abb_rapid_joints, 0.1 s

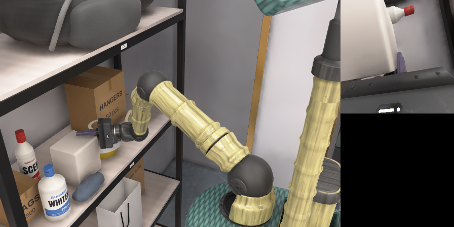R joints 19 64 -13 91 126 84 -63, 725 -129 1209, 86 51 -1, 2 0 100, 4. Torso joints 925. Camera -38 691 1887, 37 -79 -48, -91 -42 0
MoveAbsJ [18.9,63.9,-12.6,91.5,125.6,83.7,-62.6], vmax, fine, tool0;
g_MoveTo 3.7;
Set_torso [924.9];

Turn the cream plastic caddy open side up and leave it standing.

MoveAbsJ [18.4,62.8,-12.8,92.3,125.7,83.2,-62.9], vmax, fine, tool0;
g_MoveTo 0.0;
